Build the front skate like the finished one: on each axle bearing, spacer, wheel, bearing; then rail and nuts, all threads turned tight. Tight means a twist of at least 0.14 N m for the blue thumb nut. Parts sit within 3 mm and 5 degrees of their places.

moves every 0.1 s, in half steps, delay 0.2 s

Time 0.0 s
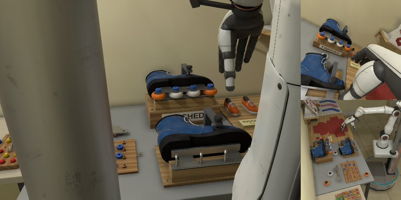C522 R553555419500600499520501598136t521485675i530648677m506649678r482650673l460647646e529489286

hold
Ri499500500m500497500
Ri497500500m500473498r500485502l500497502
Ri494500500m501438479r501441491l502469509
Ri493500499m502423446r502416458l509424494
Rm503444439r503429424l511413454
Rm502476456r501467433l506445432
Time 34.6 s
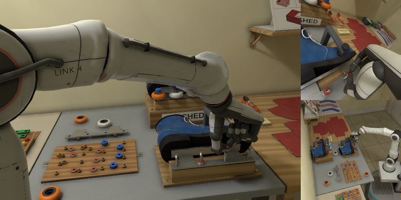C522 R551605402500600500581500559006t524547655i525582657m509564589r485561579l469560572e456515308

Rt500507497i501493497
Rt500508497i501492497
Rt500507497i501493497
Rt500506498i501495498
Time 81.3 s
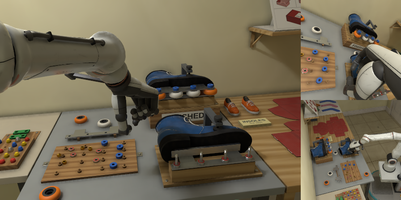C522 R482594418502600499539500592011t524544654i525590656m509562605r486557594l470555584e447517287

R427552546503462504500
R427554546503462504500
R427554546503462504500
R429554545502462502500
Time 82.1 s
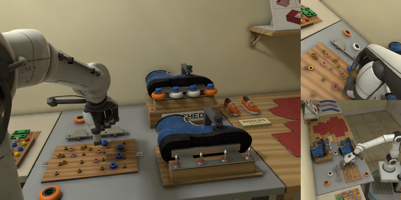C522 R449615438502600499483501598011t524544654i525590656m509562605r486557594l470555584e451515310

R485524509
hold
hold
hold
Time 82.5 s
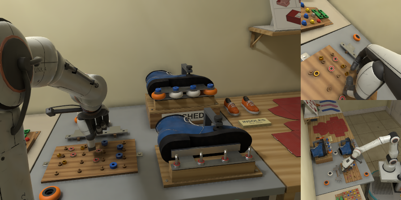C522 R442623443501600500472501596011t524544654i525590656m509562605r486557594l470555584e451517318

R502500498500500500500
hold
R498504502500506500500
R493510507500514500500
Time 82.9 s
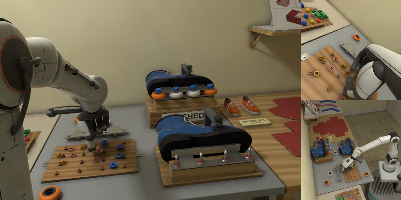C522 R442623443500600500472500596011t524544654i525590656m509562605r486557594l470555584e451516318

R489516508500514500500
R495518505500508500500
R500514502
R500506500
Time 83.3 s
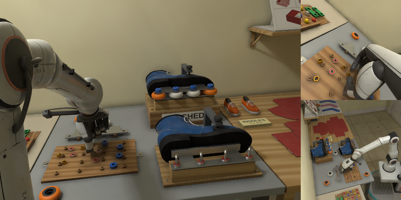C522 R440626444500600500480500598011t524544654i525590656m509562605r486557594l470555584e451517320

hold
hold
Rt500505500i501495500
hold
hold
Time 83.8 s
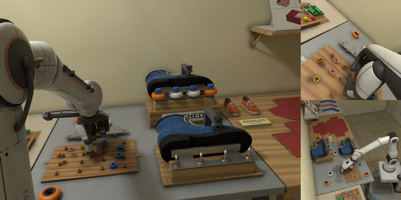C522 R440627445500600500481500598011t524544654i525590656m509562605r486557594l470555584e451517321

Rt500502500i500495500
Ri500495500
Rt500502500i500495500
Rt500503500i501495500
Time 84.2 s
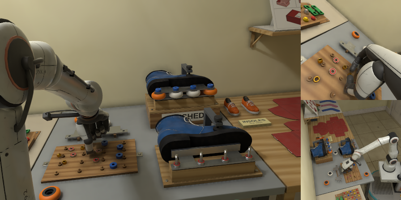C522 R440627445500600500481500598003t525549654i526585657m509562605r486557594l470555584e451517321

Rt500504500i501495500
Rt500504500i501495500
Rt500501499i500498498
Rt501504497i501495496m500500497r500500497l500501498
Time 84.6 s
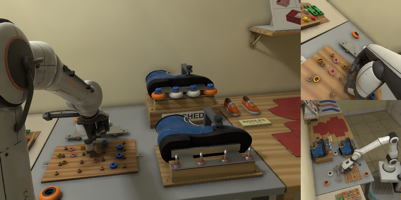C522 R440627445500600500481500598000t524551655i526579657m509562605r486557594l470555584e451517321

Rt501508496i501492495m500499495r500500496l501500496
Rt501509496r500500496l501501496
Rt501510496i501492496m500500495r500500496l501501496
Ri502491496m500500495r500500496l501501496
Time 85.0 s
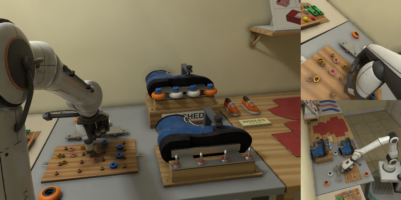C522 R440627445500600500481500598000t524551655i526578656m509561602r486557591l470556582e451517321

Rr500501496
Rm500500496r500501496l500501497
R502498498m500500496r500501496l500501497
R502496498
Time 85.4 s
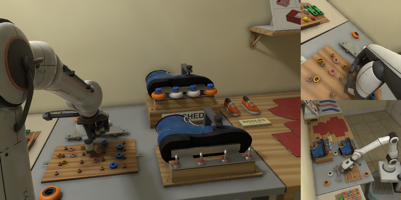C522 R440627445500600500481500598000t524551655i526579657m509561597r486557587l470557578e451517321

R500490498m500501496r499501496l500501497
R500484498
R508476497
R521466492500502500500m500502498r500502499l500501499
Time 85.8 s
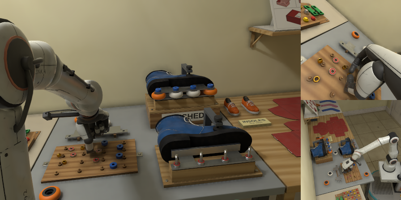C522 R440626445500600500481500598000t524551655i527578657m509561592r486558582l470558574e451517320

R544458484500508500500
R567454476500516500500
R582452471500522500500r499502499
R590452469500524500500
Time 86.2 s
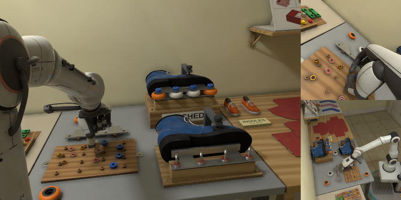C522 R445620443500600500483500599000t524551655i527578657m509564589r486560580l469559572e451516316

R594452469498526500500
R596452468498526498500
R596450468498526498500
R594450469498526498500
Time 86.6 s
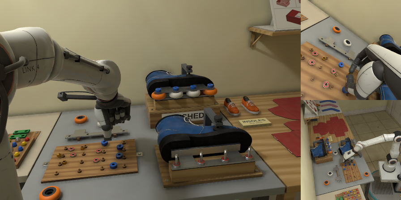C522 R463610437499600501501499600000t524551655i527578657m509564589r485561579l469560572e451515306

R596450468499526496500
R596452466499526496500
R596452466498526498500
R596454468498526498500
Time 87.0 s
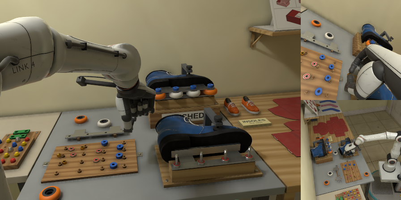C522 R483599431499600501520500598000t524551655i527578657m509564589r485561579l469560572e450515301

R598458468498524498500
R599466466498526498500
R603478465498526498500
R603490465497526496500
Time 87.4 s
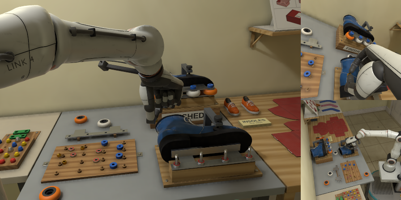C522 R504589424499600501538500592000t524551655i527578657m509564589r485561579l469560572e449515300

R605496465497526496500
R605498465500526498500
R605502465500526498500
R605504465499526496500t502510495
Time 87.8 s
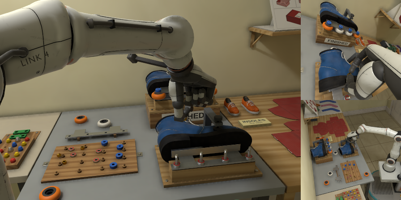C522 R526586416499600500555501583000t524551655i527578657m509564589r485561579l469560572e451515303

R602514467499526496500
R596530468500526498500
R582544473500524498500
R567550478499520496500
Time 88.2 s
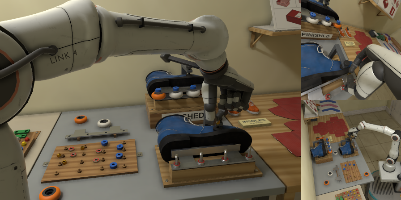C522 R548587409499600500570500571000t524551655i527579657m509564589r485561579l469560572e457516309

R550548483499514496500
R537540489500508498500
R521526494
R510512498
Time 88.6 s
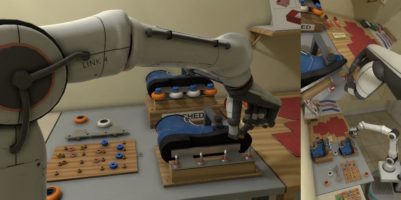C522 R563597404499600500580501560000t525551655i527579657m509564589r485561579l469560572e463517314

hold
hold
R498498498
hold
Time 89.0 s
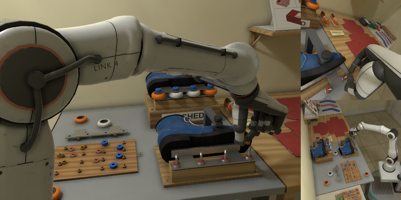C522 R566601404500600500581500559000t525551655i527579657m509564589r485561579l469560572e465517315

hold
R498498498
hold
R498498498
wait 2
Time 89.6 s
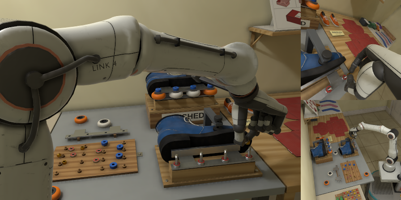C522 R566601404500600500581500559000t525551655i527579657m509564589r485561579l469560572e465517315

R506506499
R510514498
R510514498
R508510499
R506508499
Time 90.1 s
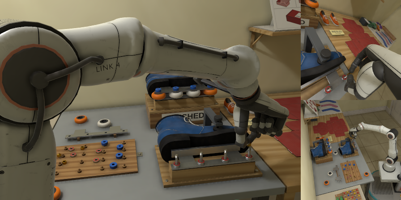C522 R567603404500600500581500559000t525551655i527579657m509564589r485561579l469560572e466517315

R502506500
R500502500
hold
hold
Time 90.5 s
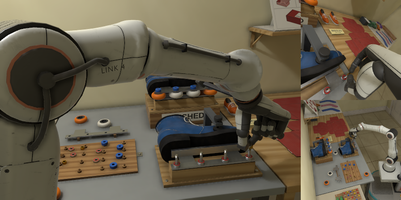C522 R569604404500600500581500559000t525551655i527579657m509564589r485561579l469560572e467518316

hold
R500502498
R500504498
R498504498
hold
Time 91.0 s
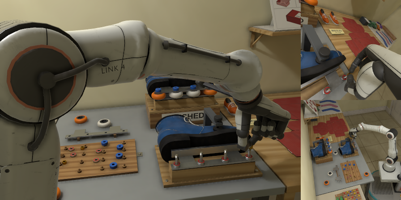C522 R569605404500600500581500559000t525551655i527579657m509564589r485561579l469560572e467518316

hold
hold
R500504500
R500512500
R500520498
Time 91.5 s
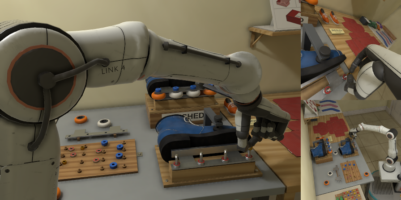C522 R569606404500600500581500559000t525551655i527579657m509564589r485561579l469560572e467518316

R498522498
R498520498
R500518500
R500512500
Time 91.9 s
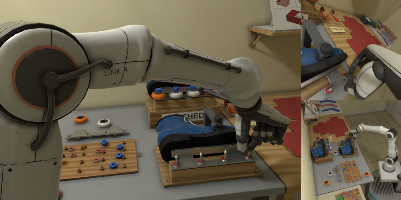C522 R569609404500600500581500559000t525551655i527579657m509564589r485561579l469560572e468518317

hold
hold
Rt502508497i501494497
Rt500503499i500498499
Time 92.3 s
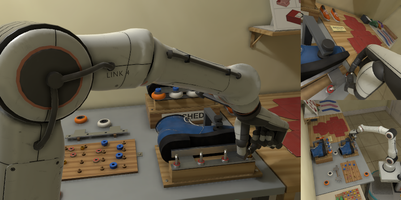C522 R569612404500600500581500559000t525551655i527578657m509564589r485561579l469560572e469518317

Rt500499500i500501500
Rt500498500
Rt500497500i500503500
Rt500497500i500503500
Rt500495500i499508500m500499504r500499502l500499502
Rt500495500i499508500m500499508r500500505l501497507
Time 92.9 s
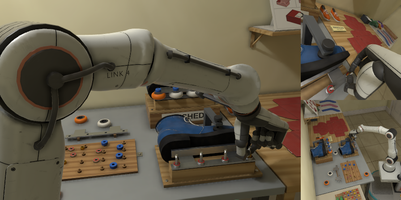C522 R569612404500600500581500559002t525549655i527580657m509564589r485561579l469560572e469518317

Rt500497500m500499508r500499506l501498504
Rm500500509r501495507l501498507
Rm499499508r501496506l500500504
Ri499500499m499499507r500499506l500501504
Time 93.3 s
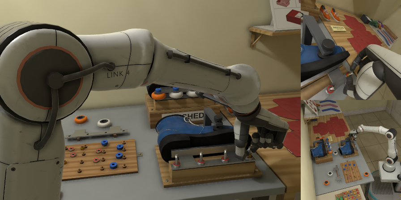C522 R569612404500600500581500559010t525544655i526589657m509563597r485560585l469557577e469518317

R500496498t500501500r500501505l501500502
R500486498m500500502r500500503l501500502
R498474498r500500502
R498462498l500499501
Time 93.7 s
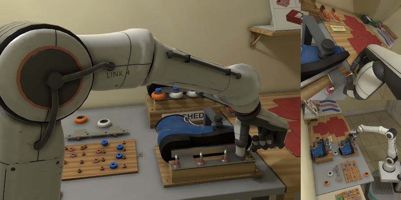C522 R569612404500600500581500559010t525544655i525589656m508562605r486557592l469557582e469518317

R496454501t500499500l500499501
R485444505500504500500
R465436508500506500500l501499501
R444432516498512500500
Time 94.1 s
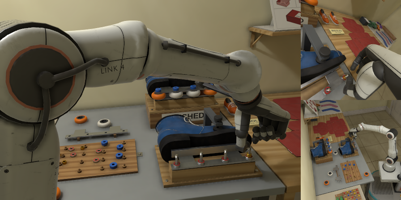C522 R568603404500600500581500559010t525545655i525589656m509562605r486557594l469556584e467518316

R429434521498516500500
R415448526498518500500
R403466528500518502500
R398484531500518502500
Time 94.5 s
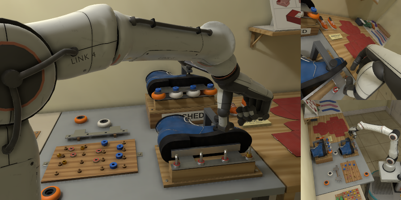C522 R556589408501600500586499550010t525544655i525589656m509562605r486557594l470555585e460516312

R396494531498518502500
R396502531498518502500
R396502531498518502500
R396502531498518502500
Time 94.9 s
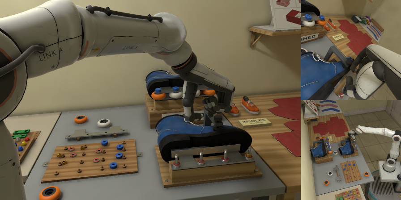C522 R534586414501600501593499537010t525544655i525589656m509562605r486557594l470555585e454515308

R396504531498520502500
R398512531499518504500
R400522530499518504500
R402532530497518505500
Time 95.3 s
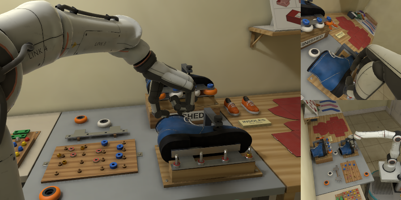C522 R512586421502600501597498523010t525544655i525589656m509562605r486557594l470555585e452515308

R404538530496518503500
R404542530498518502500
R403544528498518502500
R405546527499518504500
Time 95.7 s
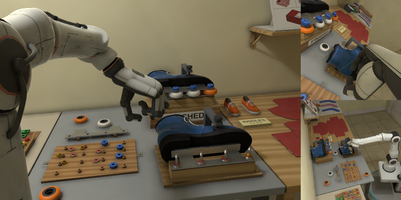C522 R491593427501600500600499509010t525544655i525589656m509562605r486557594l470555585e452516315

R405546527499518504500
R405544527498520502500
R405544527500520502500
R405544527501518504500
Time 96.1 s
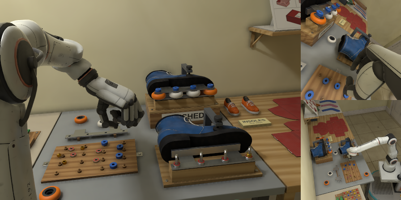C522 R471602433501600500600499495010t525544655i525589656m509562605r486557594l470555585e449519327

R405544527499518504500
R407544527498518502500
R411544526498518502500
R417540523500516502500
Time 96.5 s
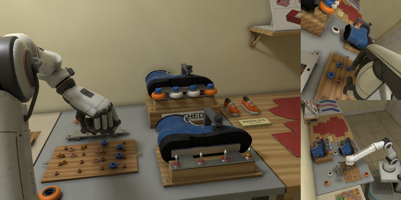C522 R450611439501600500598499480010t525544655i525589656m509562605r486557594l470555585e442524341

R429536521501514504500
R448534514501508504500
R465532510500504502500
R485518505
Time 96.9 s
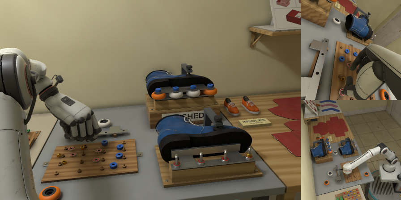C522 R433619445501600500595499468010t525544655i525589656m509562605r486557594l470555585e433533354

R496506501
hold
hold
R502500498500500502500
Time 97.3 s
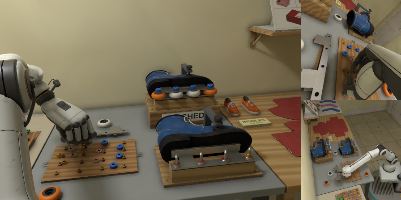C522 R430623446501600500595499467010t525544655i525589656m509562605r486557594l470555585e431536357

hold
R508504497
R518514499
R520520498
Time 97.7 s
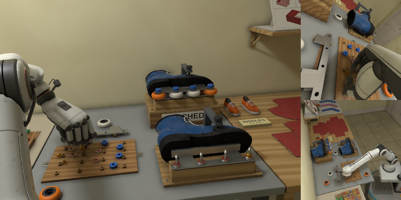C522 R430623446500600500595500468010t525544655i525589656m509562605r486557594l470555585e431536357

R512516498
R504508497
R502502498
hold
